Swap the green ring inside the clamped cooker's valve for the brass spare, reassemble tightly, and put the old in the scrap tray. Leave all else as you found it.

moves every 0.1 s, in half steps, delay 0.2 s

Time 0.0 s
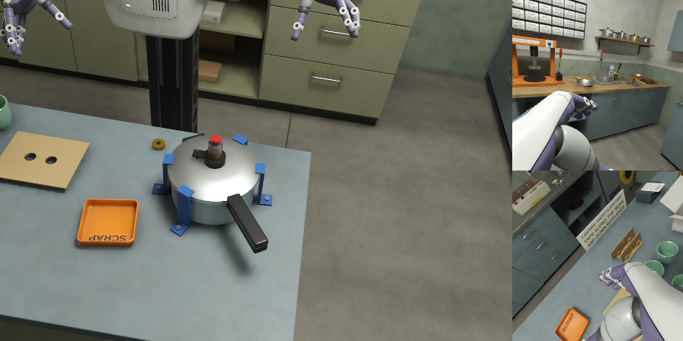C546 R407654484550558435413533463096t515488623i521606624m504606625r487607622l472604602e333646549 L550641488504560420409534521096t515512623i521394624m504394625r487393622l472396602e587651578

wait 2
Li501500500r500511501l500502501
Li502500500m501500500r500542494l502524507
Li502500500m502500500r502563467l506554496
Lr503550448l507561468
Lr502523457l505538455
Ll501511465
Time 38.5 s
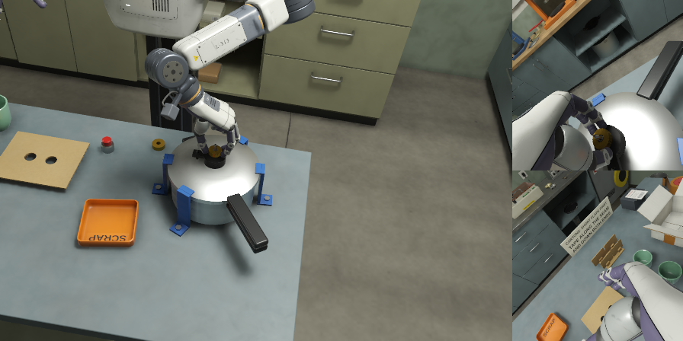C546 R390654502550558435413533463096t515488623i521606624m504606625r487607622l472604602e318651569 L499703461500600500402500522027t516476625i524434625m506434626r490457556l478458551e537636517

L499500503500616500500t500502500r500503504l500501503
L499500503500616500500m500499500r500501506l501502505e593520561
L501500502500618500500t500499500r500501505l500500503
L500500500500616500500r500500504l500500503
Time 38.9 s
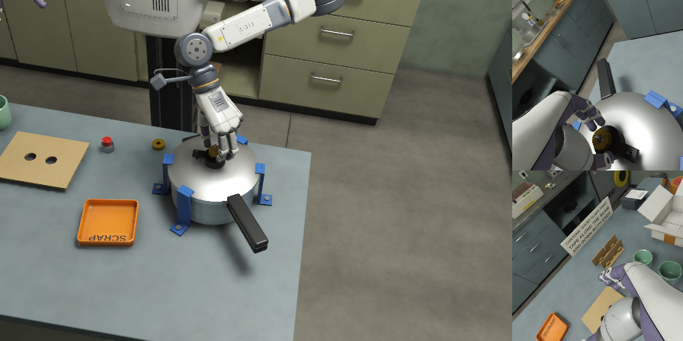C546 R390654502550558435413533463096t515488623i521606624m504606625r487607622l472604602e318651569 L499703461500600500451500587037t515479625i524428625m506427626r490460561l478460555e555638527

L502500499498606501500l500500502e564536552
L502500499499596503500r500500502
L502498499499588503500
L502500499501584502500l501500501
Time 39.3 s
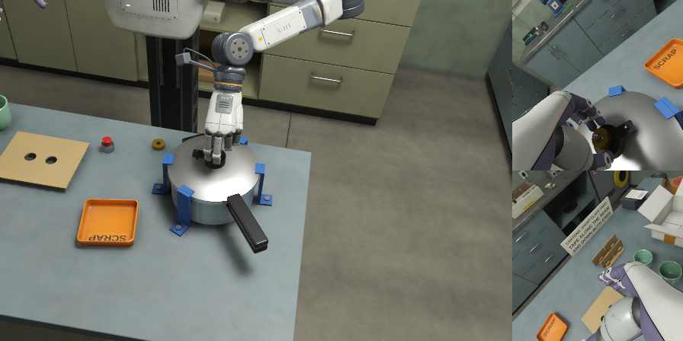C546 R390654502550558435413533463096t515488623i521606624m504606625r487607622l472604602e318651569 L499703461500600500525500597036t515479625i524428625m506428626r490460565l478460558e569645538

L501500497500582500500
L501500497500582500500e501546486
L499500498500588500500l500501501e493566474
L502502499501594502500e477564458
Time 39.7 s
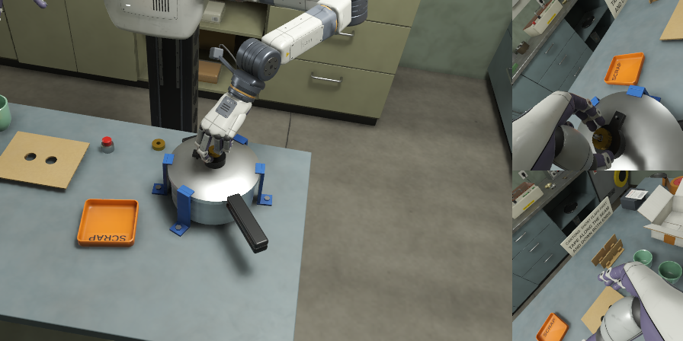C546 R390654502550558435413533463096t515488623i521606624m504606625r487607622l472604602e318651569 L499703461501600500575499566036t515479625i524428625m506428626r490460566l479460559e571652538

L502502499501604502500
L500500500498612501500
L497498499498618501500
L497500499500614500500t500494500i500504500m500506500
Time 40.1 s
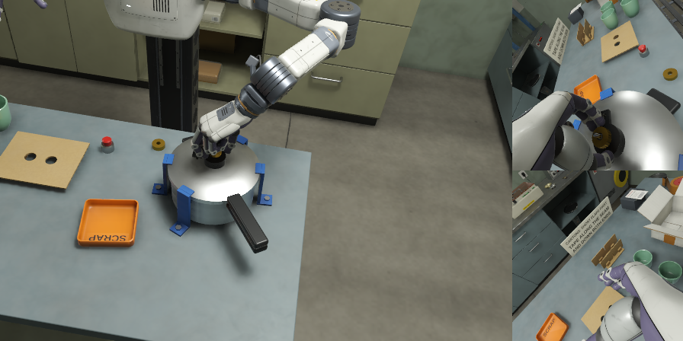C546 R390654502550558435413533463096t515488623i521606624m504606625r487607622l472604602e318651569 L499703461500600500600500501036t515479625i524428625m506428626r490460566l479461560e563662527

L497500499499594498500e420498441
L498500501499570498500t500495500i500504500m500506500
L501500502499538498500t500500499i500504500m500506499
L500500500501514497500i500504500m500506499
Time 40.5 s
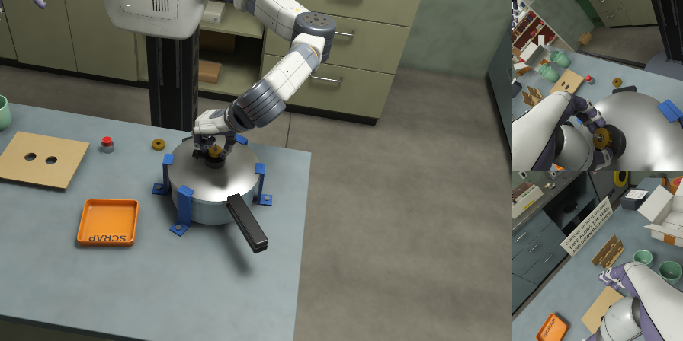C546 R390654501550558435413533463096t515488623i521606624m504606625r487607622l472604602e318650569 L499703461499600500578501438027t516474625i524432625m506433626r490460566l479461560e548663516

Lt499500500i500504500m500501500
L502500499499496498500t499500500i500505500
L502500499500476500500t500494499i499502499m500503498l500500499
L502500499500452500500t501488497i499505498m500507497r500500497l501500497e543496528
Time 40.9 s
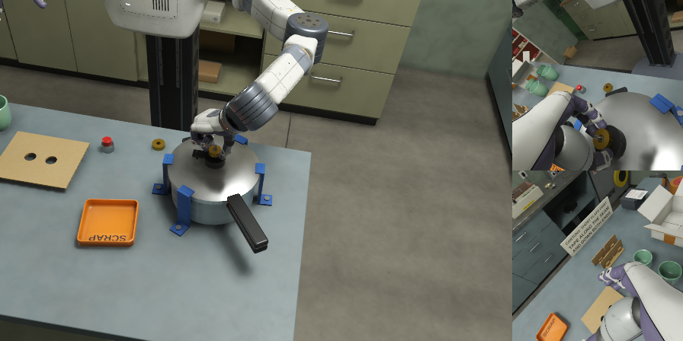C546 R390654502550558435413533463096t515488623i521606624m504606625r487607622l472604602e318650569 L499703461500600500575500434026t515476624i524435626m506435626r490460566l479461560e546662515

L502502499500420500500t502483495i498507497m500509496
L502500499500396500500t502486496i499507498m500508497r500500497l501499497
L503500501500384500500t502485496i499508498m500508497r500500497l501499497e587496576
L503500501500384500500r500500497
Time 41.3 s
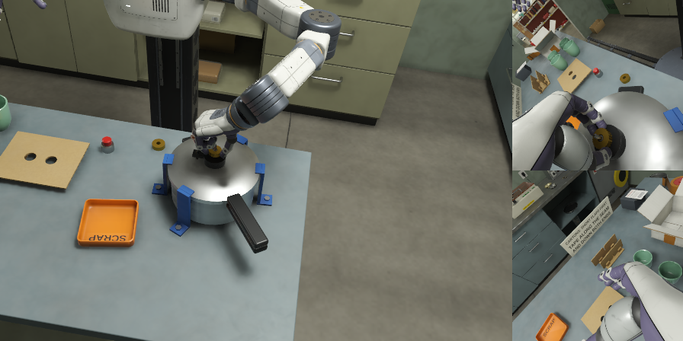C546 R390654502550558435413533463096t515488623i521606624m504606625r487607622l472604602e318651569 L499703461500600500598500478023t515473624i524435625m506436625r490460563l479461557e559663523

L501500502498390501500m500509497r500500497l500500498
L500500500498400501500r500500497l500500498e539480549
L500500500498406501500
L501500502500406500500r500499498l500499498
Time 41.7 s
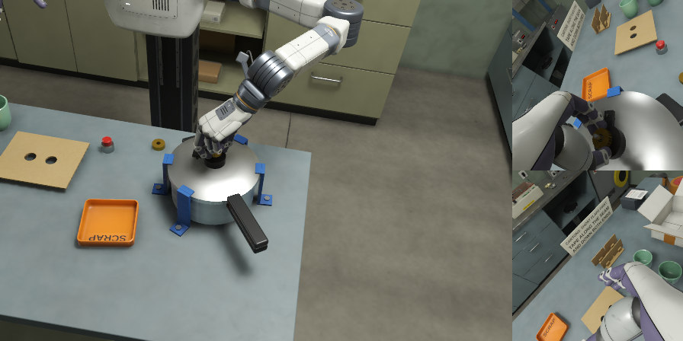C546 R390654502550558435413533463096t515488623i521606624m504606625r487607622l472604602e318651569 L499703461501600500585499552022t514473624i524436625m506436625r490460559l479460554e571660535

L501500502500410500500t503487497i498507498
L500500500500408500500t503486497
L500500500500404500500r499499499l500499499
L498500501500396500500
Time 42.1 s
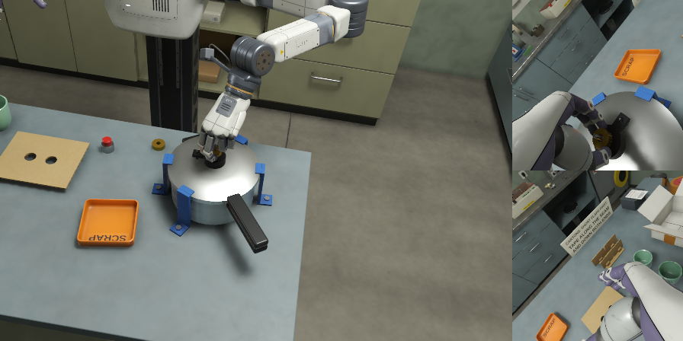C546 R390654501550558435413533463096t515488623i521606624m504606625r487607622l472604602e318651569 L499703461500600500536500593023t515473624i524436625m506436625r491459557l479459552e572656537

L498500501500390500500
L498500501502384499500r500499499e428474434
L500500500502382499500
L500500500502382499500e410484432
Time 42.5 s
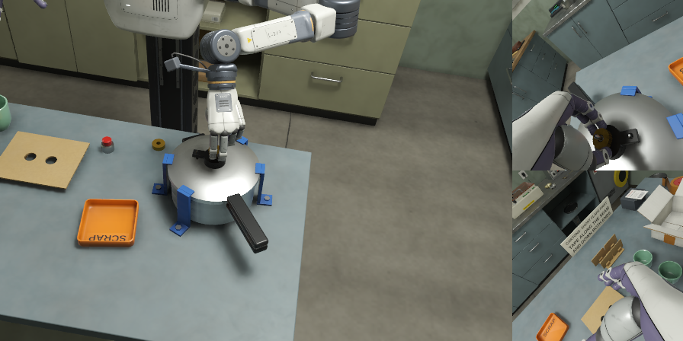C546 R390654502550558435413533463096t515488623i521606624m504606625r487607622l472604602e318651569 L499703461499600500461500592023t515473624i524436625m506436625r490458557l478458551e562652527

L498502501502382499500e403472439
L498502501503382498500e397448452
L498502501503380498500e393434466
L497500499502394499500t503484495i499506498m499508497r500499500e405442478
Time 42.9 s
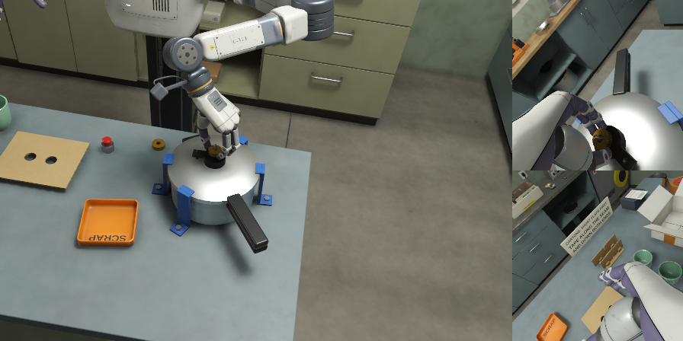C546 R390654502550558435413533463096t515488623i521606624m504606625r487607622l472604602e318651569 L499703461499600500406499533022t514474624i523436625m506437625r490458556l478458551e543646516

L497500499502418499500e432464487
Lt502492498i500503499m500504498
L500500500500508500500t500501500i500501500m501500500r500501500
L500500500500556500500t500503500i500498500m501498500
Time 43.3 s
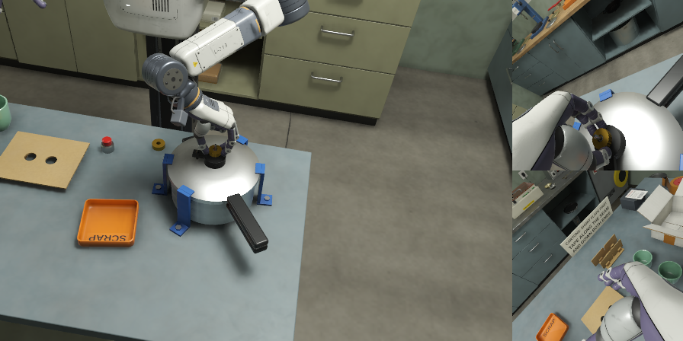C546 R390654502550558435413533463096t515488623i521606624m504606625r487607622l472604602e318651569 L499703461500600500403500477023t514473624i524435625m506436625r490457556l478458551e529638513

L502500499500592500500t500504500i500496500m500496500e551478530
L499500498500610500500t500505500i500494500m500493500r500501502l500501501
L500500500500616500500t500503500i500495500m500493500r500502503l501503503e582488547
L499500503501616502500m500496500r500501506l500502505
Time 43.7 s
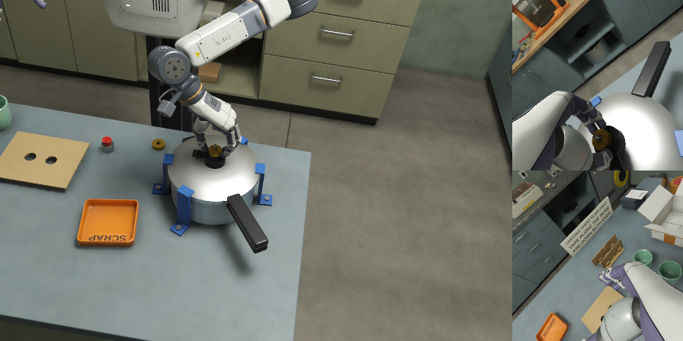C546 R390654502550558435413533463096t515488623i521606624m504606625r487607622l472604602e318651569 L499703461500600500405500532031t514478624i524431625m506431625r490459557l478459551e538634518

L501500502501616502500m500499500r500500504l500501503e595516557
L500500500498616501500r500500503l500500502
L500500500498616501500r500500502l501500502e586536562
L500500500498610501500r500500502
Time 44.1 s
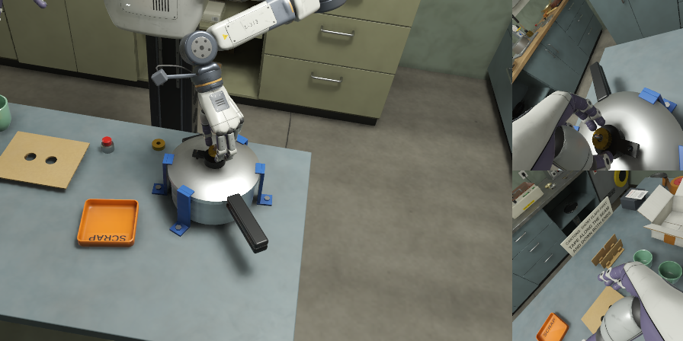C546 R390654502550558435413533463096t515488623i521606624m504606625r487607622l472604602e318651569 L499703461500600501461500592036t514479624i524428625m506427625r490460562l478461556e557637529

L502500499498598501500r500500502
L502500499501592502500r500500502l500500502
L502500499501588502500r500500502
L501500497499584503500l500500502
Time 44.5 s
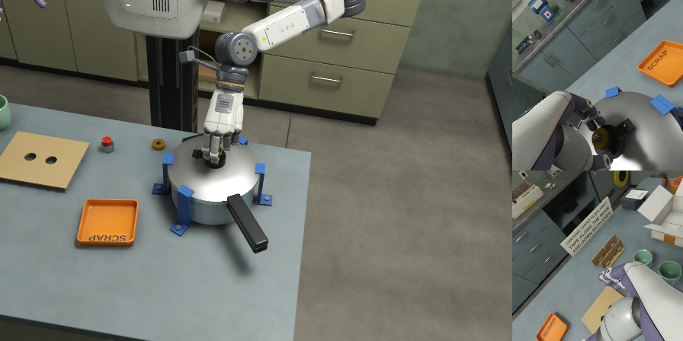C546 R390654502550558435413533463096t515488623i521606624m504606625r487607622l472604602e318651569 L499703461501600500532500595037t514479624i524428625m506427625r490460565l479461558e569645538

L501500497498584501500e507548491
L501500497500588500500e498564478
L502502499500592500500e482562462
L502502499500600500500
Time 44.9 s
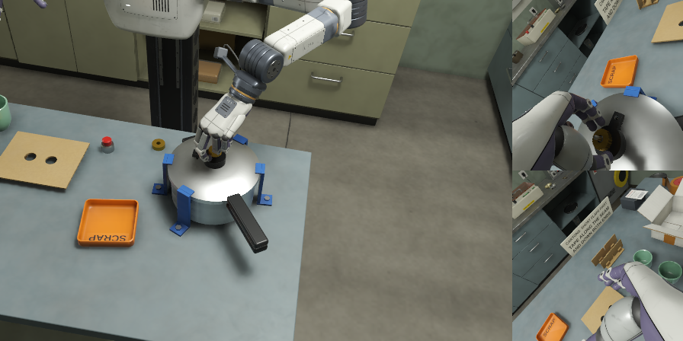C546 R390654502550558435413533463096t515488623i521606624m504606625r487607622l472604602e318651569 L499703461500600500581500559036t514479624i524428625m506427625r490460566l479461560e571655537

L500500500500610500500
L498498501500616500500
L497500499500618500500m500501500
L499500498500602500500t501496500i500504500m500505500e415496437
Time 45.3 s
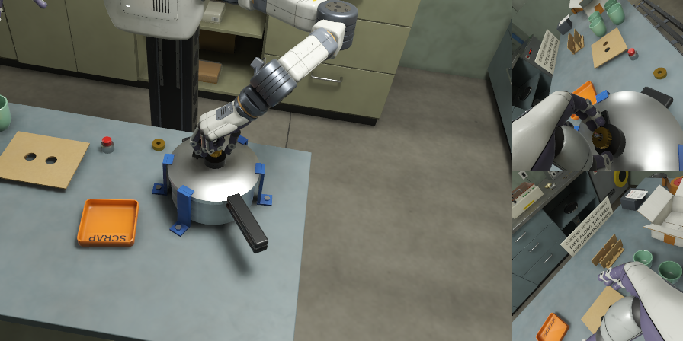C546 R390654502550558435413533463096t515488623i521606624m504606625r487607622l472604602e318651569 L499703461500600500599500487036t514479624i524428625m506427625r490460566l479461560e561661525

L500500500500580500500
L501498502499550498500i500504500m500505500
L500500500499522498500t500497500i500504500m500505500
Li500504500m500505500
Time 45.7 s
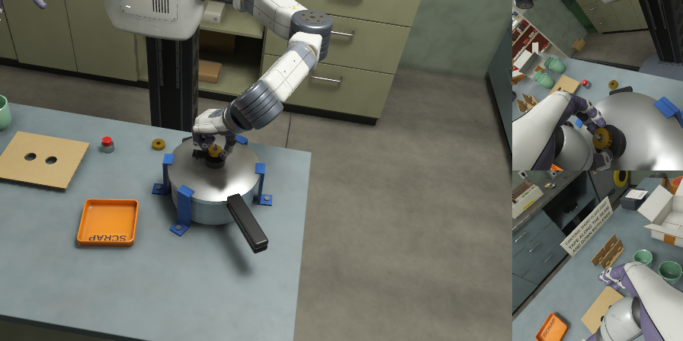C546 R390654501550558435413533463096t515488623i521606624m504606625r487607622l472604602e319651569 L499703461499600500576501435029t515476624i524432625m506432625r490460566l479461560e547661515

Lt500497501i500504501m500505500
Lt500501500i499500500m500501499
L502502499502494499500t500495499i499503499m500504498r500500499l500500499
L502502499502474499500t501488497i499506498m500506497r500500497l500500497
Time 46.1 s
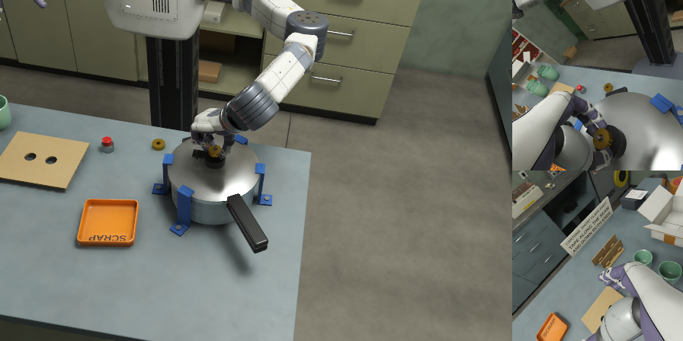C546 R390654502550558435413533463096t515488623i521606624m504606625r487607622l472604602e318651569 L499703461499600500574500433025t515475625i524435626m506435626r490460566l479461560e546661515

L502502499500448500500t501484496i499508498m500509497l501500497
L502500499499418498500r500500497e573496552
L502500499499396498500t502484496i499509498m499510497r500500497l501499498
L502500499498384501500l501499498
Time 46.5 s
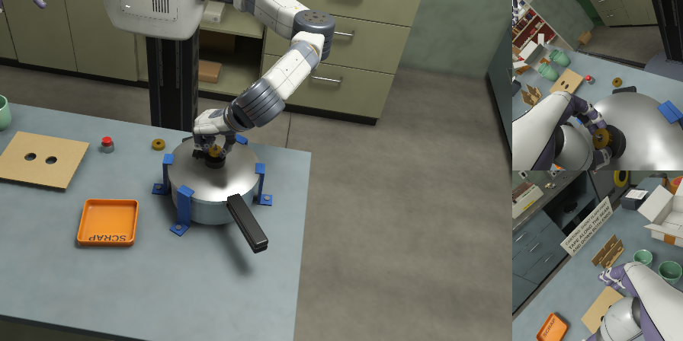C546 R390654502550558435413533463096t515488623i521606624m504606625r487607622l472604602e318651569 L499703461501600500592500461022t515473624i524435625m507436625r490460563l479461557e554661520

L502500499498384501500r500500497l500500498e576492576
L502500499499394503500r500500497l500500498e553474561
L500500500499402503500
L500500500498410501500i498508497r499499498l500499498
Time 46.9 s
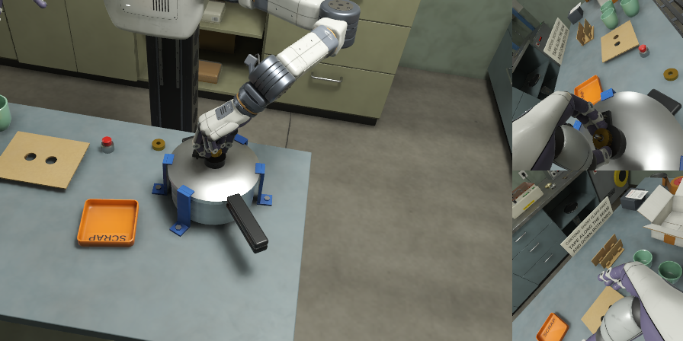C546 R390654502550558435413533463096t515488623i521606624m504606625r487607622l472604602e318651569 L499703461500600500592499539022t515473624i524436626m506436625r491460559l479460554e569658533

L500502500500414500500
L500500500500414500500
L500500500500410500500r500499498l500499499e490472495
L500500500500406500500
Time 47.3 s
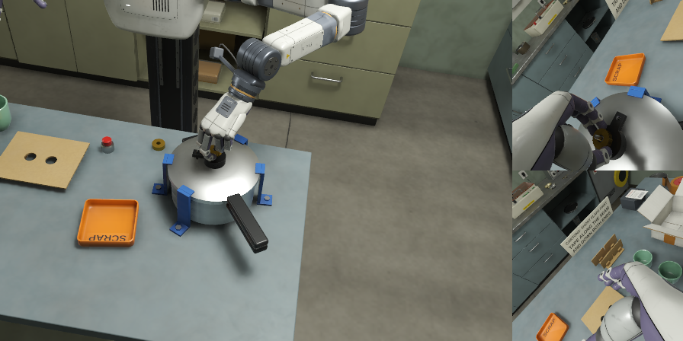C546 R390654502550558435413533463096t515488623i521606624m504606625r487607622l472604602e318651569 L499703461500600500552500585022t515473624i524436625m506436626r490459558l479459552e572655538

L500500500500402500500e463462466
L500502500502394499500m500509497r500498499
L500500500502386499500
L500502500500384500500e417470436
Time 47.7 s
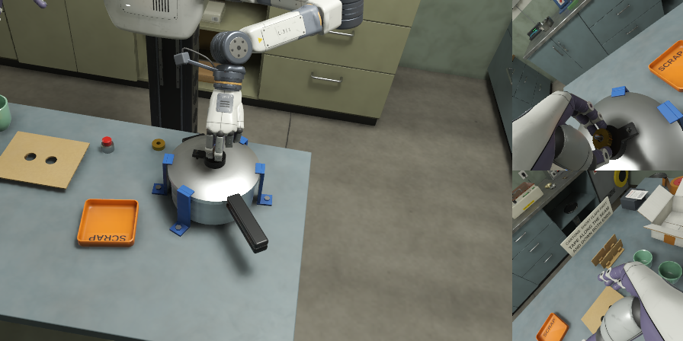C546 R390654502550558435413533463096t515488623i521606624m504606625r487607622l472604602e318650569 L499703461500600500485500599022t515473624i524436625m506437626r490458556l478458551e565648532

L500502500500382500500
L500500500502382499500e406484440
L499502498502382499500e404480448
L500502500502384499500e404470460
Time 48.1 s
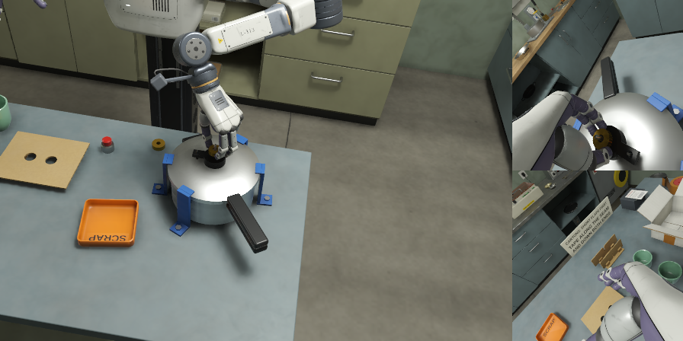C546 R390654502550558435413533463096t515488623i521606624m504606625r487607622l472604602e318651569 L499703461499600499416500555022t515473624i524436625m506437626r490457556l478458551e548643519

L500500500502392499500e414474470
L500500500503412501500e432482480
L499500498501450502500t501490498i499504499m500505498
L500500500498500501500t500498500i500501500m500501500
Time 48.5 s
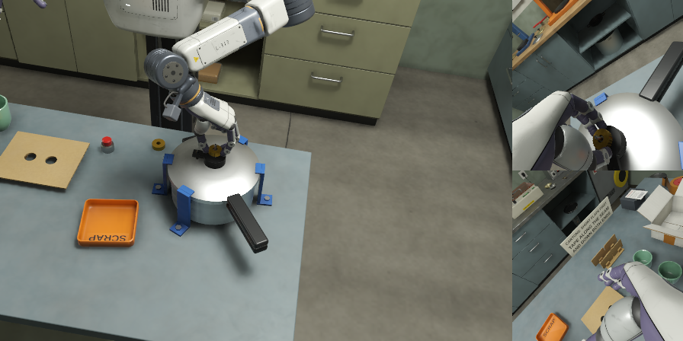C546 R390654502550558435413533463096t515488623i521606624m504606625r487607622l472604602e318651569 L499703461500600500401500484022t515473624i524436625m506437626r490457556l478458551e531638513

L500502500500548500500t500502500i500498500m500499500e523484514
L500500500500586500500t500504500i500496500m500497500
L499502498500608500500t500506500i500493500m500491500r500501501l500501501
L502500499500616500500t500505500m500491499r500501502l500501504e581490545
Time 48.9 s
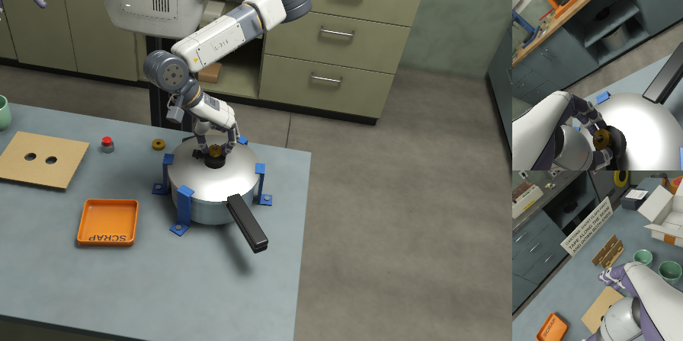C546 R390654502550558435413533463096t515488623i521606624m504606625r487607622l472604602e318651569 L499703461500600500400500508027t515476625i524434625m506435626r490457556l478458551e534635516

L502500499500616500500t500502500m500494499r500502506l500501503
L501500502501616502500t500499500m500499500r500501504l501501506e593512558
L498500501499616503500r500501507l501501504
L500498500498616501500r500501505l501501504e589534563
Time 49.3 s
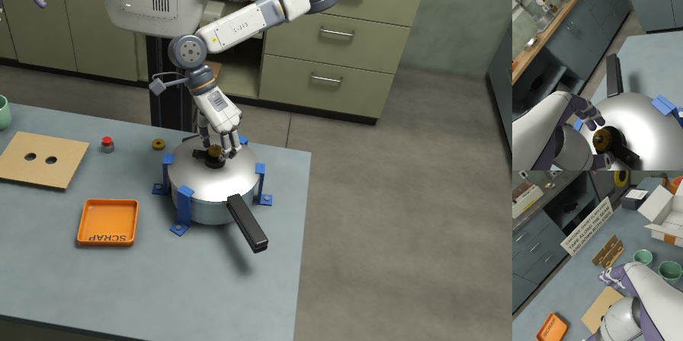C546 R390654502550558435413533463096t515488623i521606624m504606625r487607622l472604602e318651569 L499703461500600501439500579037t515480625i524428625m506427625r490459561l478460555e552635525

L502498499498612501500r500501503
L502500499498602501500r500500502
L502502499499594503500
L502500499501586502500e527526521
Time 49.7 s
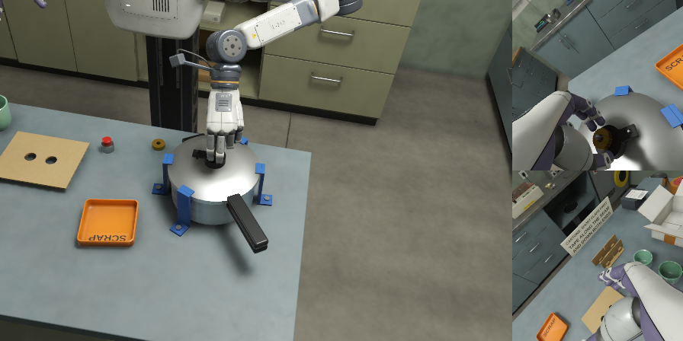C546 R390654502550558435413533463096t515488623i521606624m504606625r487607622l472604602e318651569 L499703461501600500514500599036t515479625i524428625m506427626r490460565l479461559e567643537

L501500497501582502500
L499498498498580501500e508544493
L499500498498586501500e499562479
L502502499500590500500e487566466
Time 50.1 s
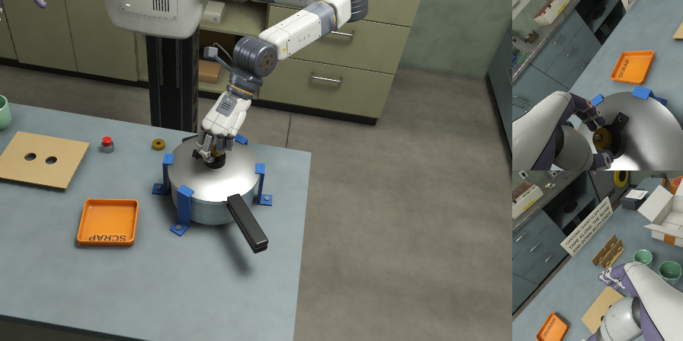C546 R390654502550558435413533463096t515488623i521606624m504606625r487607622l472604602e318651569 L499703461500600500567500574036t515479625i524428625m506427626r490460566l479461559e571650538

L502502499500598500500
L500502500500606500500
L498498501500614500500
L498500501500616500500
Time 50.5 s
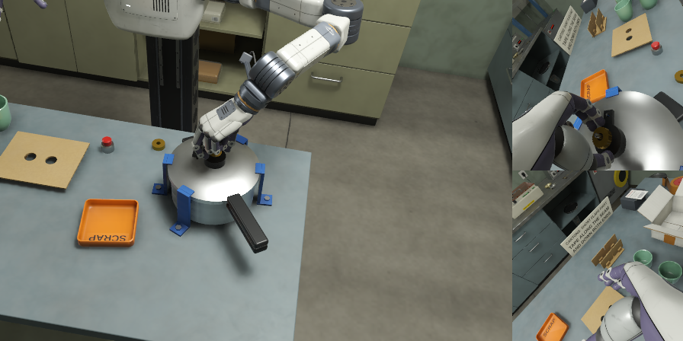C546 R390654502550558435413533463096t515488623i521606624m504606625r487607622l472604602e318651569 L499703461500600500599500514036t515479625i524428625m506427626r490460566l479461559e566660530

L499500498500608500500t500494500i500504500m500506500
L499500498500588500500
L500500500499560498500t500495500i500504500m500506500e446494465
L501500502499530498500t500500499i500505500m500506500
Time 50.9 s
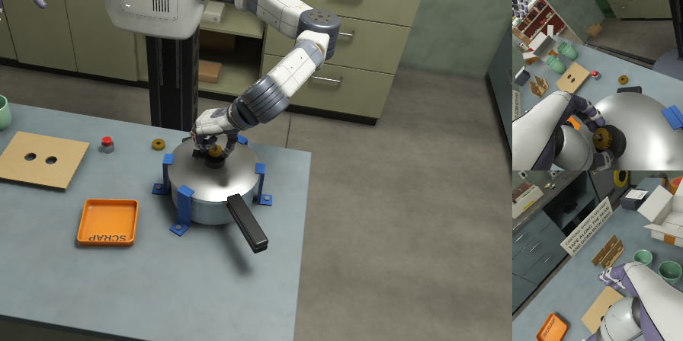C546 R390654501550558435413533463096t515488623i521606624m504606625r487607622l472604602e318651569 L499703461499600500582501443028t515475625i524431625m506432626r490460566l479461559e550662517

Lm500506499
Li500505500m500501499
L502500499501490497500t500494499i500501499m500503498r500500499
L502500499501470497500t501487498i499503499m500505498r500500497l500500498
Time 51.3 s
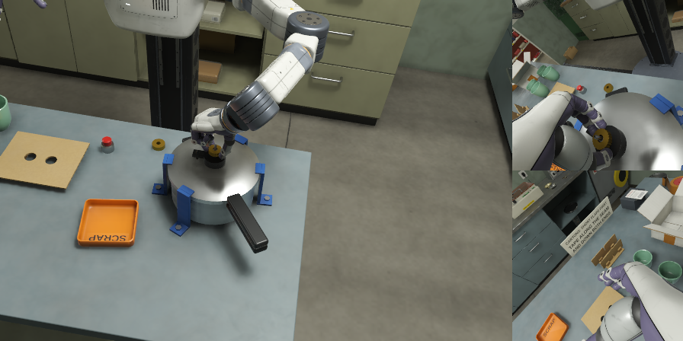C546 R390654502550558435413533463096t515488623i521606624m504606625r487607622l472604602e318650569 L499703461499600500574501433026t515476624i524435626m506435626r490460566l479461559e546662515

L502500499500442500500t501483496i499505498m500508497
L502500499500412500500i499506498r500500497l501500497e574496554
L503500501500392500500t502484496i499508498m500510497r500500497
L503498501500384500500l501499497
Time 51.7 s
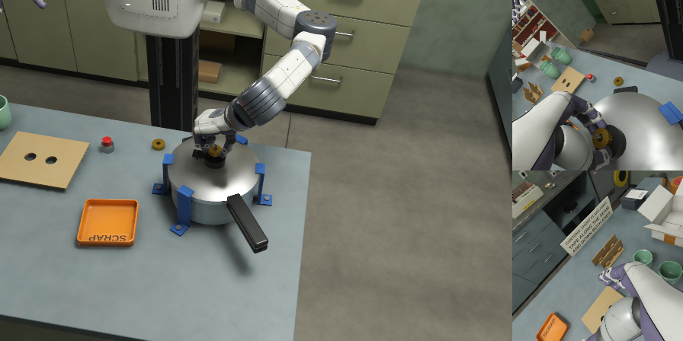C546 R390654501550558435413533463096t515488623i521606624m504606625r487607622l472604602e318651569 L499703461500600500594500465023t515472624i524434625m506435625r490460563l479461557e555662520

L500498500498388501500r500500497e567484569
L500500500498396501500m500510496l500500498
L501500502498404501500r500500497l500500498e535474547
L501500502498412501500
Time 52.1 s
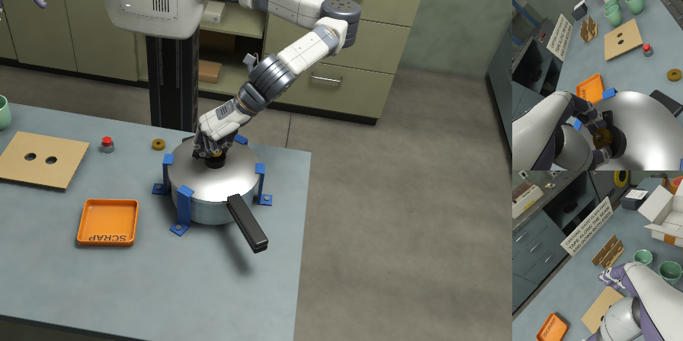C546 R390654502550558435413533463096t515488623i521606624m504606625r487607622l472604602e318651569 L499703461501600500591499542023t515473624i524435625m506436626r491460560l479460554e569659534

L500500500500414500500
L500500500500412500500r499499498l500499499
L498500501500410500500e488470491
L498500501500406500500
